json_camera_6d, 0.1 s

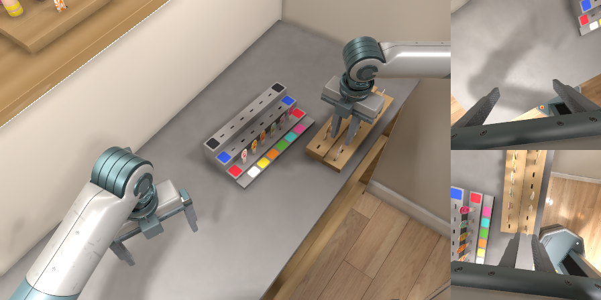R 296 -36 996, 8 56 82, 77 49 -41, 28. L -128 183 786, 8 56 82, 88 -43 21, 128. Base. Camera 952, -8 -56 -82
{"right": {"position": [0.296, -0.036, 0.996], "rotation": [0.635, -0.667, 0.391, 0.768, 0.490, -0.412], "gripper": 0.028}, "left": {"position": [-0.128, 0.183, 0.786], "rotation": [-0.475, -0.702, 0.531, 0.876, -0.435, 0.209], "gripper": 0.128}, "base": [0.000, 0.000, 0.000]}

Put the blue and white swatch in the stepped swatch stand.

{"right": {"position": [0.296, -0.031, 1.002], "rotation": [0.635, -0.667, 0.391, 0.768, 0.489, -0.413], "gripper": 0.028}, "left": {"position": [-0.128, 0.183, 0.786], "rotation": [-0.475, -0.702, 0.531, 0.876, -0.435, 0.208], "gripper": 0.128}, "base": [0.000, 0.000, 0.000]}
